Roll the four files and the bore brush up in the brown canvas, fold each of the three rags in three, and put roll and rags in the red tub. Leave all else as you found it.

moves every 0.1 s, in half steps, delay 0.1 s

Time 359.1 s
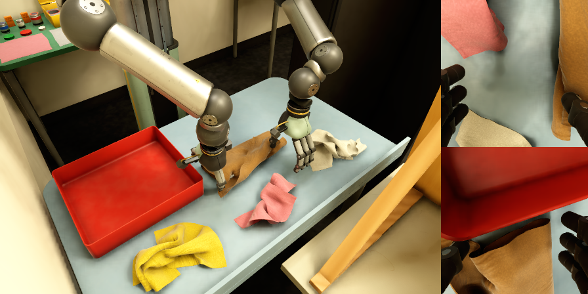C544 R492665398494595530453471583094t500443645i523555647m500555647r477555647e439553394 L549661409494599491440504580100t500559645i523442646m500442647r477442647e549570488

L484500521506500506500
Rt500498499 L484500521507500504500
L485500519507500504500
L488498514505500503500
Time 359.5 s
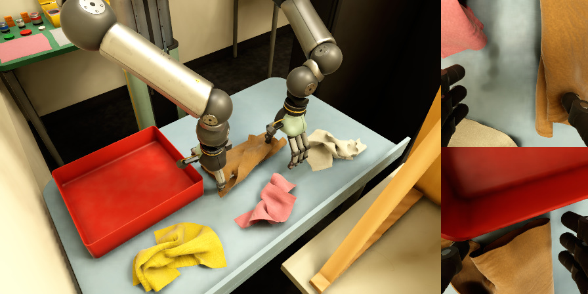C544 R492665398494595530453471583095t500443645i523555647m500555647r477555647e439553394 L545661414490599496440497580100t500559645i523442646m500442647r477442647e548571489

Rt500498500 L492498512503500502500
hold
hold
hold
L497498501t500498500i500501500m500501500r500501500
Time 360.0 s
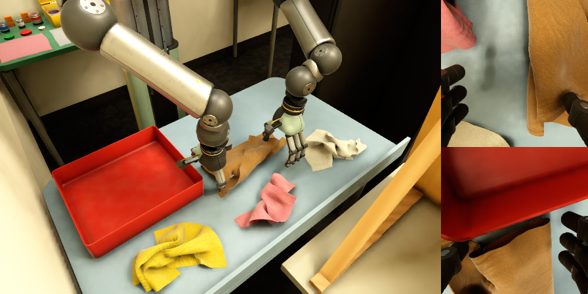C544 R492665398494595530453471583095t500442644i523555647m500555647r477555647e439553394 L544661416489599498440495580100t500560645i523442646m500442647r477442647e548571489

Lt500494500i500503500m500503500r500503500
Rt500499501 L498500503502502501500t500498500i500502500m500502500r500501500
L497500505t500496500i500505500m500504500r500504500
L494498506503500499500i500506500m500505500r500505500
L496500507i500506500m500505500r500505500
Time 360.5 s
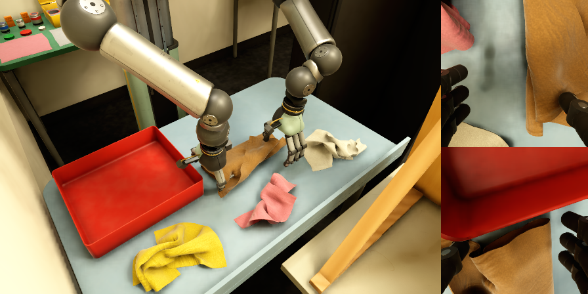C544 R492665398494595530453471583094t500443645i523555647m500555647r477555647e439553394 L543661416488599499441494580093t500556645i523446646m500445646r477445646e548571488

L495500504t500498500i500505500m500505500r500505500
L496500507502500501500t500497500i500505500m500505500r500505500
L494500508503500499500t500497500i500504500m500505500r500505500
L494500506503500499500t500495500i500505500m500505500r500505500
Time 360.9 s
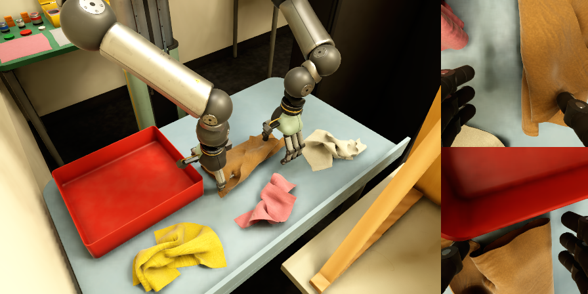C544 R492665398494595530453471583094t500443645i523555647m500555647r477555647e439553394 L543661417488599500441493580086t500554645i523451646m500451646r477451646e547571488

L493500507i500504500m500505500r500505500
L493500507503500499500t500495500i500505500m500505500r500505500
L494502508504500501500m500505500r500505500
L494500506t500495500i500505500m500505500r500505500
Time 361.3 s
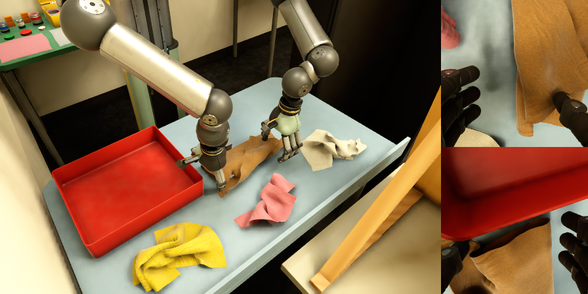C544 R492665398494595530453471583094t500443645i523555647m500555647r477555647e439553394 L541662419488599502441491580076t500550645i523456646m500456646r477456646e547571488

Rt500498500 L494500506m500504500r500504500
L496500507503500499500t500495500i500505500m500505500r500505500
L496500507t500495500i500504500m500504500r500504500
L495498504503500499500t500494500i500505500m500505500r500505500
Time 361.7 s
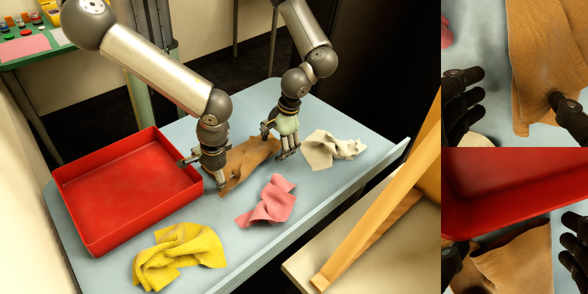C544 R492665398494595530453471583094t500443645i523555647m500555647r477555647e439553394 L541662420488599504441490580066t500545645i523461646m500461646r477461646e546571488

L496500507i500504500m500504500r500504500
L496500507503500499500t500494500i500505500m500505500r500505500
L494500508t500495500i500504500m500504500r500504500
L494498506503502499500t500494500i500505500m500505500r500505500
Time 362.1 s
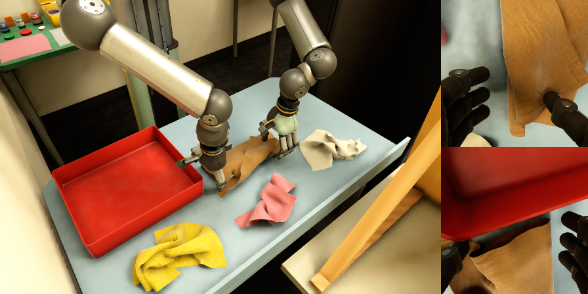C544 R492665398494595530453471583094t500443645i523555647m500555647r477555647e439553394 L540663421488599506441488580055t500540645i523466646m500466646r477466646e546571487

Rt500498499 L496500507t500495500i500504500m500504500r500504500
L495500504503500499500t500495500i500505500m500505500r500505500
L497500505t500495500i500504500m500504500r500504500
L497498505503500499500t500495500i500505500m500505500r500505500
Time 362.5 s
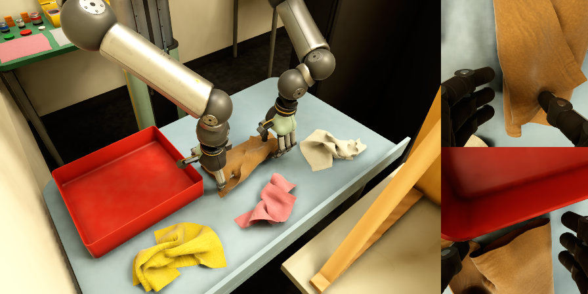C544 R492665398494595530453471583095t500443644i523555647m500555647r477555647e439553394 L539663422489599508441487580043t500533645i523472646m500472646r477472647e545571486

Lt500495500i500504500m500504500r500504500
L496498502t500495500
Rt500498501 Lt500495500
Lt500497499i500501500m500502500r500502500
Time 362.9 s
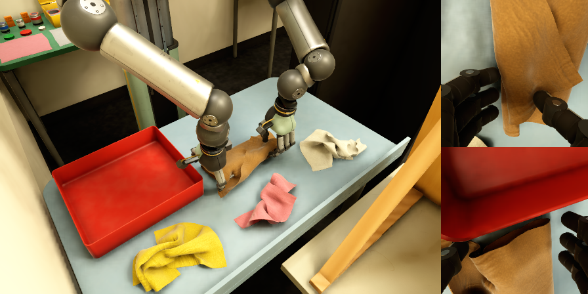C544 R492665398494595530453471583095t500442644i523555647m500555647r477555647e439553394 L539663422489599509441486580034t500528645i523476646m500477646r477477646e545571486

Rt500499501 Lt500494498i500504499m500504499r500504499
Lt500494498r500504499
hold
Li500502500m500502500r500502500
Lt500499500
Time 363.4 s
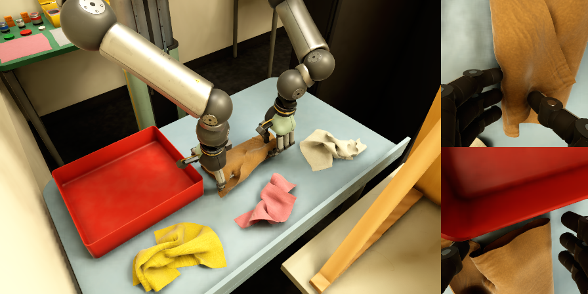C544 R492665398494595530453471583094t500443645i523555647m500555647r477555647e439553394 L539663422489599509441486580024t500522643i523480646m500480646r477480646e545571486

hold
Lt500498500i500502500m500502500r500502500
hold
Lt500497500i500502500m500502500
Li500502500m500502500r500502500
Lt500498500i500502500
Rt500498500 Lt500498500i500502500m500502500r500502500
Lt500498500i500502500m500502500r500502500
L498494503498500499500t500498500i500502500
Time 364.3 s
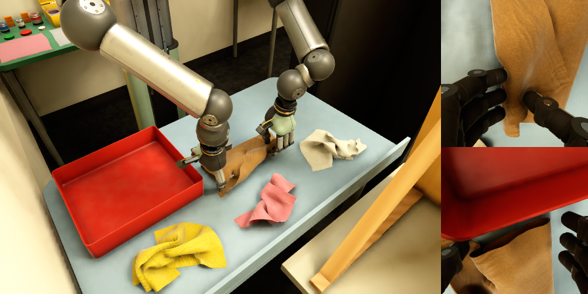C544 R492665398494595530453471583094t500443645i523555647m500555647r477555647e439553394 L539663422489599509441486580016t500518643i523483646m500484646r477485646e545571486

L497488505497500498500t500498500i500502500m500502500r500502500
L494480506495500497500t500498500i500502500
L494476506495500497500t500498500i500502500m500502500r500502500
L493476507495500497500t500498500i500502500m500502500r500502500e520494513
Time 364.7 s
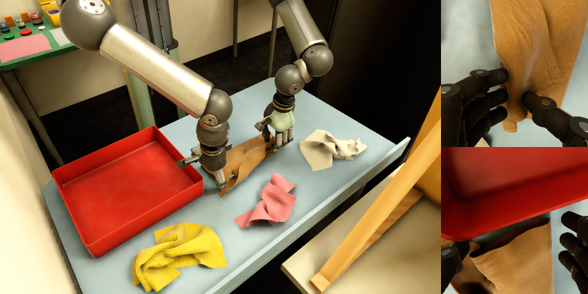C544 R492665398494595530453471583094t500443645i523555647m500555647r477555647e439553394 L538660423491599506441489580012t500516643i523485646m500486646r477486646e546572489

L491480511496500495500t500498500i500502500e530486513
L487486516495500497500t500498500i500502500m500502500r500502500e526490515
L483490518497502498500t500498500i500502500m500502500r500502500e517498518
L480492523496506499500t500501502i500501501m500501501r500501501e513502520
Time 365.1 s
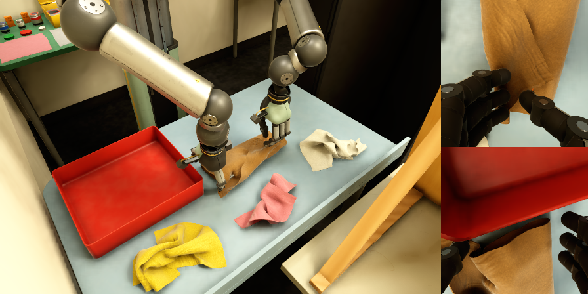C544 R492665398494595530453471583094t500443645i523555647m500555647r477555647e439553394 L536657425494600503441494580009t500514643i523487646m500488646r477488646e551571493

L476494525496508499500t500499502i500503501m500503501r500503501e513504523
L475496527497510501500t500498502i500504501m500504501r500504501e516500520
L481496518499508502500t500496500i500505500m500505500r500505500e512496510
L493498507t500495500i500506500m500506500r500505500e506496502
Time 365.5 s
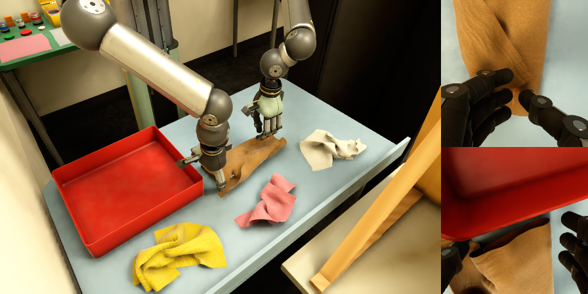C544 R492665398494595530453471583095t500443645i523555647m500555647r477555647e439553394 L531656430494600500446497584004t500513645i523490647m500491647r477491647e554572498

Lt500494500m500504500
Rt500498499 L499500502500500500500t500495500
Lt500497499i500502499m500503499r500502499
L499498502t500496498i500503499r500502499
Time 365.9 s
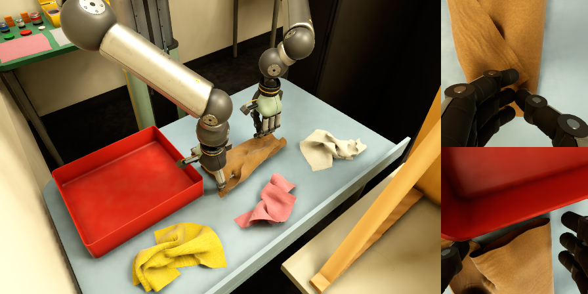C544 R492665398494595530453471583095t500443645i523555647m500555647r477555647e439553394 L531656431494600500446497584000t500509646i523495647m500494648r477495647e555572499

R499498502500500500500 Li500502499
Lm500504498
Rt500499501 Lr500501500
Rt500501501
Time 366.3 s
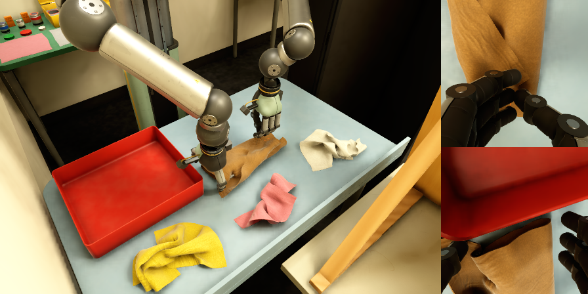C544 R492666398494595529453471583096t500441644i523555647m500555647r477555647e438553394 L531656431494600500446496584000t500508645i523497646m500494647r477497646e555572499

hold
L498498503498500499500t500498499i500499500m500503499r500499500
R498496503500500500500t500501500 L496498502498502496500t500505500i500492501m500495500r500492501
R498492503498500499500t500501500 L496498502494506494500t500513500i500483501m500489499r500483501e511492502
R499488502 L493498503489508491500t500516500i500483500r500483500e522486507
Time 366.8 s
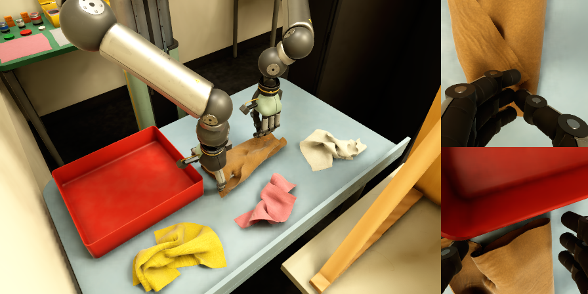C544 R492665398494595530453471583095t500442645i523555647m500555647r477555647e438553394 L531655431494600500447497584000t500508645i523497646m500494647r477497646e555572500

R500482500497500498500 L491498506486510486500i500486500m500487500r500486500
R502480501494498498500 L490498508483512482500m500491500e511498519
R501478503494498498500 L488500507483512482500e508500520
R501476503494498498500 L489498505482512481500r500499500
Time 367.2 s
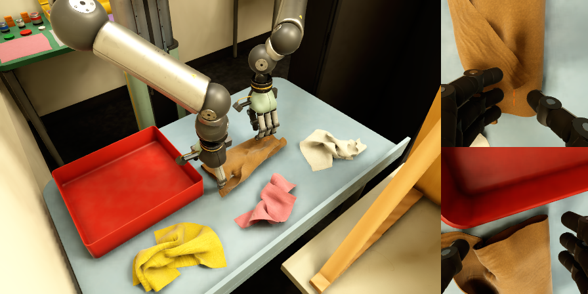C544 R493662398495596527452474584095t500443645i523555647m500555647r477555647e436552391 L529655431505599490454511588026t500523645i523478647m500480647r477478647e559571503

R500476500494498498500 L488500507482510481500
R502476501495498497500 L490498508482506481500
R501474498492498497500 L490500508481504482500
R502468494489496495500 L490502508478502483500
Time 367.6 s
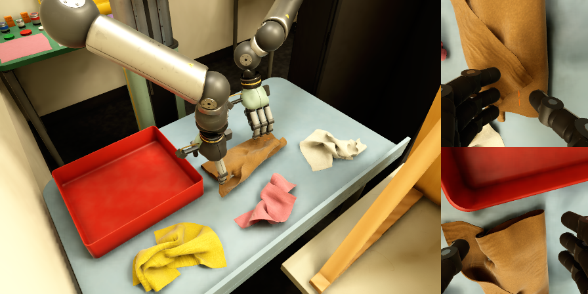C544 R493657398497597522451479584095t500443645i523555647m500555647r477555647e433549389 L527655432517596476463529588030t500525645i523477647m500477647r477477647e560572509

R503464492484492495500 L490506508478500483500
R502462487480490494500 L492510509478500483500
R503464485481490492500 L493512507478500486500
R501472488486492496500 L496514507483500489500
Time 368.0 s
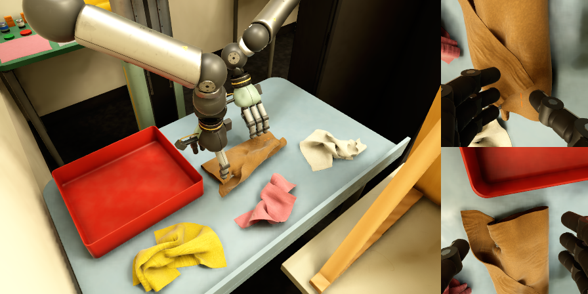C544 R494651396499599513446489584095t500443645i523555647m500555647r477555647e429545386 L526656433528589463468545583030t500525645i523477647m500477647r477477647e564569512

R503482492489494498500 L498516503488500492500
L500520500
L498520499
R498498503 L498520499
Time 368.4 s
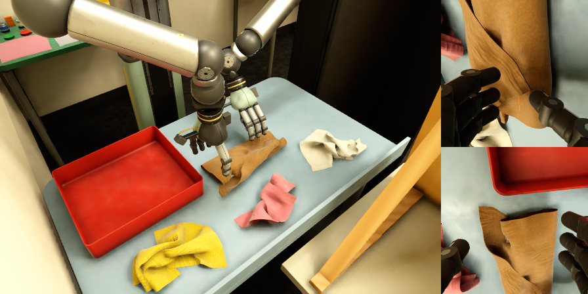C544 R494646393502600503442499581095t500443645i523555647m500555647r477555647e427542384 L525661433535582454472556578030t500525645i523477647m500477647r477477647e566564505

L499512497
L502502494
L504494491
L504490486
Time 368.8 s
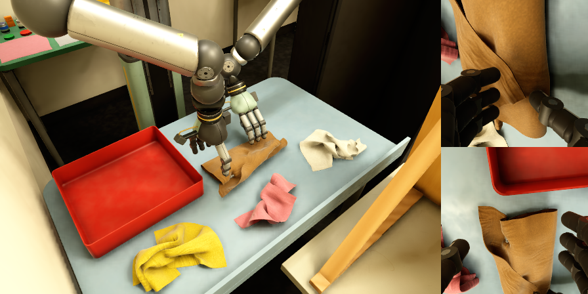C544 R494646393502600503442499581095t500443645i523555647m500555647r477555647e427542384 L526663433534582454471556578030t500525645i523477647m500477647r477477647e565565504

L504488483
L504484483503500502500e499502502
L504484486505502503500e498506506
R499498502 L503486488505500503500e496510509
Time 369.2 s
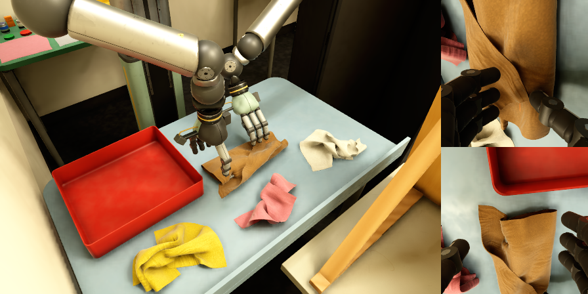C544 R494646393502600503442498581095t500443645i523555647m500555647r477555647e427542384 L526661430534582455471555578030t500525645i523477647m500477647r477477647e565565505

L503490492505500503500
hold
hold
hold
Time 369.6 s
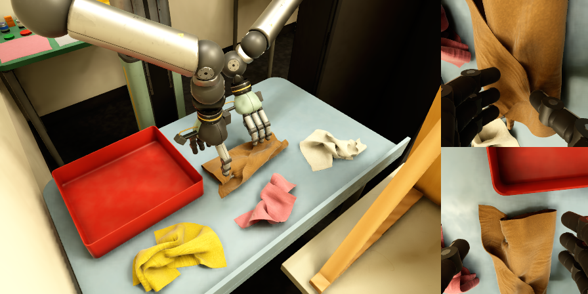C544 R494646393502600503442498581095t500443645i523555647m500555647r477555647e427542384 L527659427532585458470551581030t500525645i523477647m500477647r477477647e564567506

L498498499502500504500
L498500499507500507500
L503502499515500510500
L504502498520500513500
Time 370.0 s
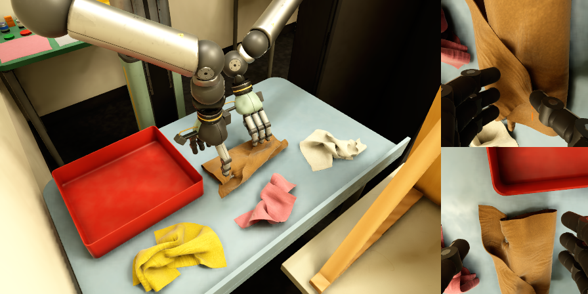C544 R494646393502600503442498581095t500443645i523555647m500555647r477555647e427542384 L527659427529587460469548582030t500525645i523477647m500477647r477477647e563568507

L502504497524500518500
L502504497526500519500
L501504498524500518500
L503504499522498517500
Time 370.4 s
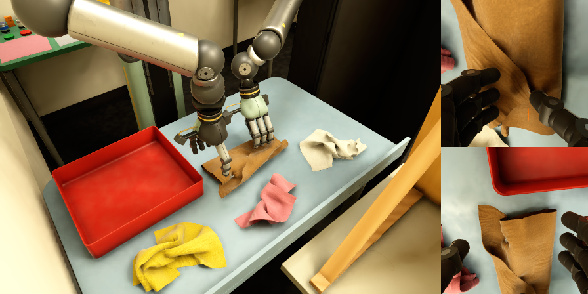C544 R494646393502600503442498581095t500443645i523555647m500555647r477555647e427542384 L528660426518595475465530589030t500525645i523477647m500477647r477477647e558573506

L503502499518498512500
L501500498512500508500t500498500i500502500m500502500r500502500
L499500502i500501500m500501500
L498500503502500501500t500494498i500503499m500503499r500503499
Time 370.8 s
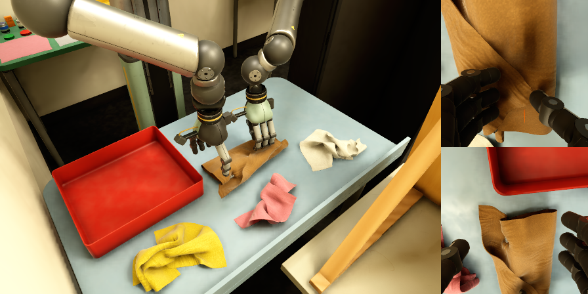C544 R494646393502600503442498581095t500443645i523555647m500555647r477555647e427542384 L528661426509599487462515591030t500525645i523477647m500477647r477477647e555573500

L498500506t500497500i500503500m500502500r500503500
L498500506t500499500i500501500m500501500r500501500
L497500508t500497499i500502500m500502500r500502500
L494498508t500498500i500502500m500502500r500502500
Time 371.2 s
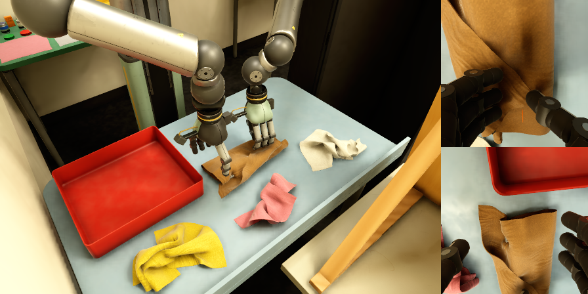C544 R494646393502600503442498581095t500443645i523555647m500555647r477555647e427542384 L528662426508599489462514591024t500521645i523480646m500480646r477480647e554573500

L497498508t500496500i500505500m500504500r500505500
L497500508t500497501m500504500
Lt500497500i500504500m500504500r500505500
L498498503t500496500i500505500m500504500r500505500
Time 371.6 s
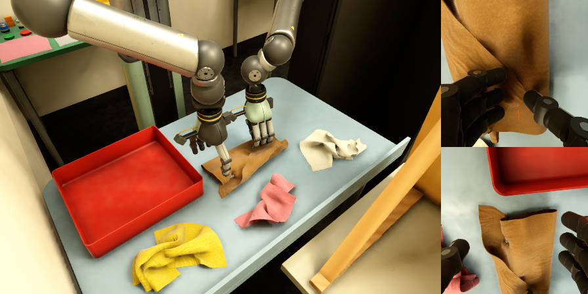C544 R494646393502600503442498581095t500443645i523555647m500555647r477555647e427542384 L528662428508599489462514591019t500519644i523483646m500482646r477483647e555573501

Lt500496500m500504500
L499498502t500499500i500501500m500499500r500501500
Lt500496499i500502499m500502500r500502499
Lt500499500i500501500m500501500r500501500
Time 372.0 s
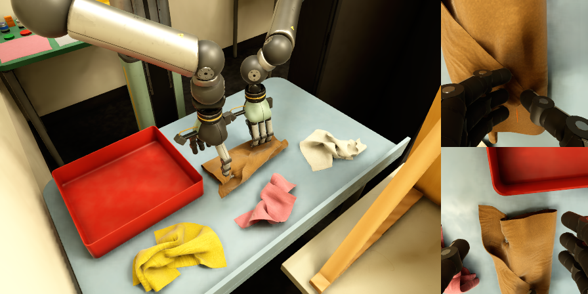C544 R494646393502600503442498581095t500443645i523555647m500555647r477555647e427542384 L527662428508599489462514591011t500515645i523487646m500486646r477488647e555573501

Lm500500501
Lm500500501
Lt500497500i500503500m500504500r500504500
Lt500496500i500505500m500506499r500505500
Lm500506499r500505500
Lt500496500i500505500m500505500r500504500
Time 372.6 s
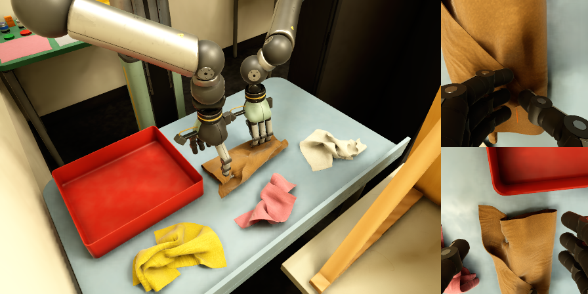C544 R494646393502600503442498581095t500443645i523555647m500555647r477555647e427542384 L527662428508599489462514591005t500512644i523490646m500490647r477492647e555573501

Lt500496500i500504500m500504500r500503500
Lm500503500
Lt500499500i500501500m500501500
Lt500495498i500503499m500504499r500503499
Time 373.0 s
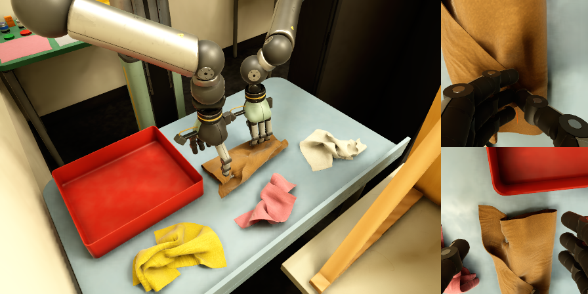C544 R494646393502600503442498581095t500443645i523555647m500555647r477555647e427542384 L527662428508599489462514591000t500509645i523495647m500493647r477496647e555573501

Lt500497499i500501500m500503499r500502500
Lt500494497i500503499m500505498r500503499
L501500503505500503500t500498499i500501500m500503499r500501500
L501502503508500506500t500498499
L498504499510500507500
L499504502512500508500
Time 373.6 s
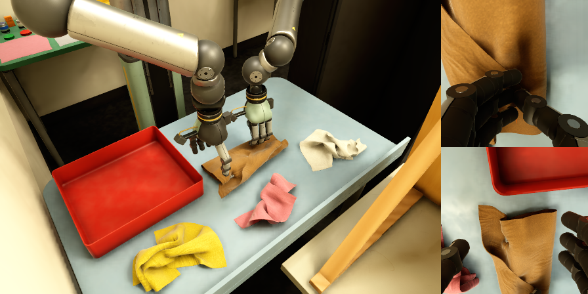C544 R494646393502600503442498581095t500443645i523555647m500555647r477555647e427542384 L527662428507599491462511592000t500508644i523498646m500493647r477498646e554573500

L494502506509500508500
L492500509
L488500511503500502500
L487502513503500502500t500494498i500502499m500505498r500502499e498498492
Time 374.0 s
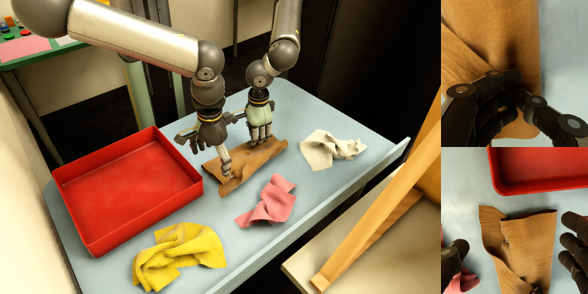C544 R494646393502600503442498581095t500443645i523555647m500555647r477555647e427542384 L526663429501600498461502592000t500508644i523498646m500493647r477498646e552573497

L486502510t500490496i500504498m500507497r500504498
L490500508
L494498506m500508497
Lt500492496r500502499
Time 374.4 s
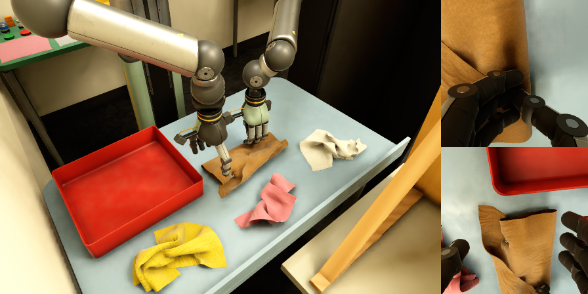C544 R494646393502600503442498581095t500443645i523555647m500555647r477555647e427542384 L524664431500600500461501592000t500505644i523500645m500493647r477501645e552573496

hold
Lr500501500
Lt500496498i500498501m500507497r500497501
Lt500501500i500496502m500505499r500495502
hold
Li500498501m500504498
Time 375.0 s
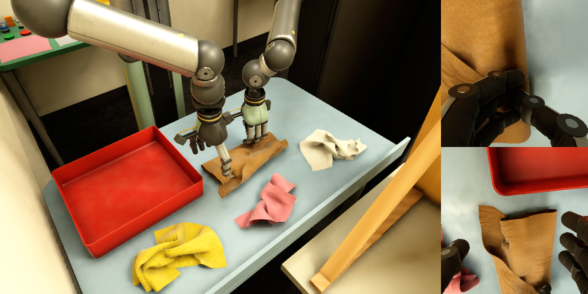C544 R494646393502600503442498581095t500443645i523555647m500555647r477555647e427542384 L524664431500600500461500592000t500505644i523501645m500492648r477501645e552573497

Lt500496498i500501500m500505498r500501500
L498498503t500492497i500503499m500507497r500504499
L493500507t500490495i500504498m500508496r500505498
L488504511m500508497
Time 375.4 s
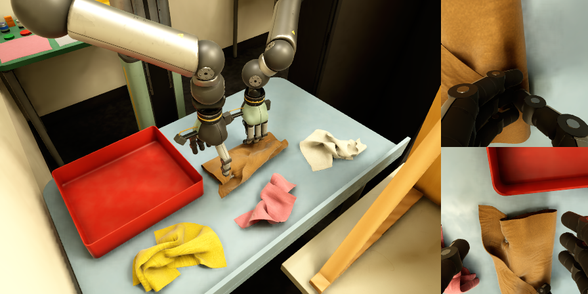C544 R494646393502600503442498581095t500443645i523555647m500555647r477555647e427542384 L523664431500600500461501592000t500507644i523499646m500493647r477500646e552573497

L486506514
L486508514t500492497
L487508513
L488510511502500501500
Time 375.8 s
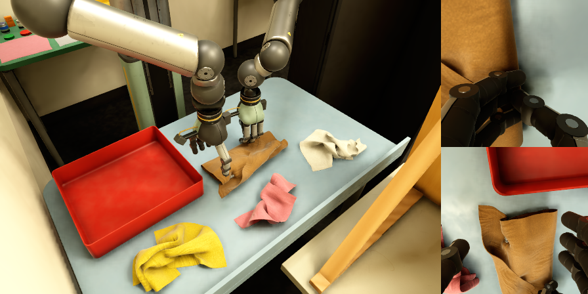C544 R494646393502600503442498581095t500443645i523555647m500555647r477555647e427542384 L520665433500600499461501592000t500505643i523502644m500492648r477503644e551574498

L488514511
L489516509t500492496m500509497
L492518509
L493514507
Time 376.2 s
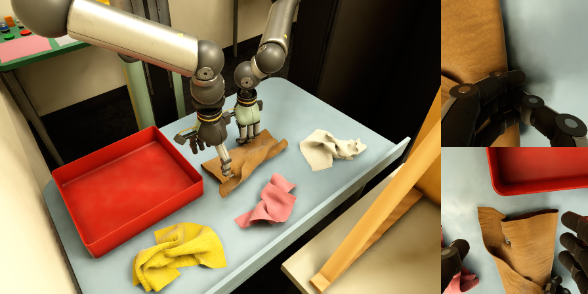C544 R494646393502600503442499581095t500443645i523555647m500555647r477555647e427542384 L518667435500600500461500592000t500505644i523502644m500493648r477503644e550576499

L491510506
L494508506
Lr500499501
L499502502
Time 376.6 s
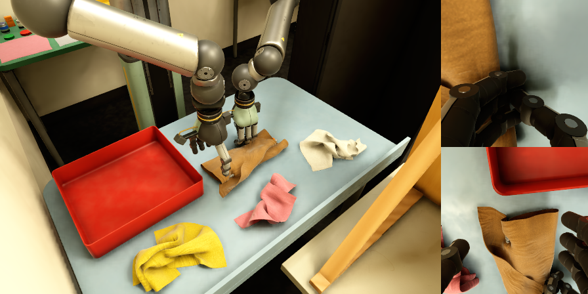C544 R494646393502600503442498581095t500443645i523555647m500555647r477555647e427542384 L517670436500600500461500592000t500505644i523502644m500492648r477504643e549577499

hold
hold
hold
hold
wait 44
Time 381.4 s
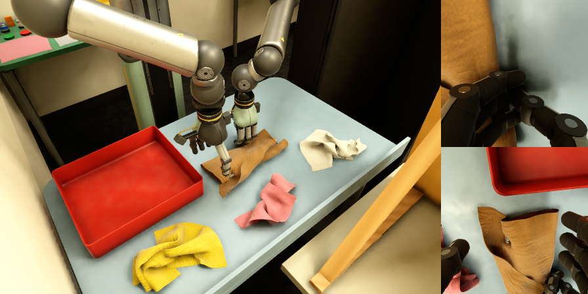C544 R494646393502600503442498581095t500443645i523555647m500555647r477555647e427542384 L517670436500600500461500592000t500505644i523502644m500492648r477504644e549577499

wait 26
L499492504
L499484509
L498476513
L501468513e519484500
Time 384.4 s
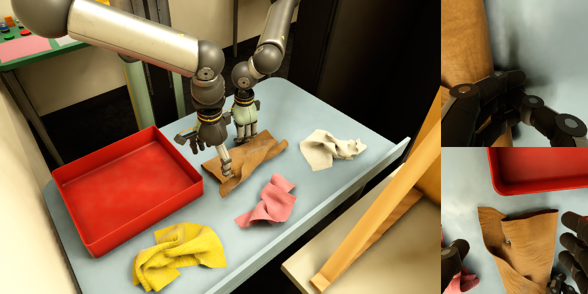C544 R494646393502600503442498581095t500443645i523555647m500555647r477555647e427542384 L516668437500600500461500592000t500504644i523502644m500492648r477504644e550577500

L509458511497504501500e534470499
L519450510493506503500e547462505
L527446510491508506500t500496498i500498501m500508497r500496501e559452515
L531444511490512508500t500500499i500496502m500505498r500494502e563444518
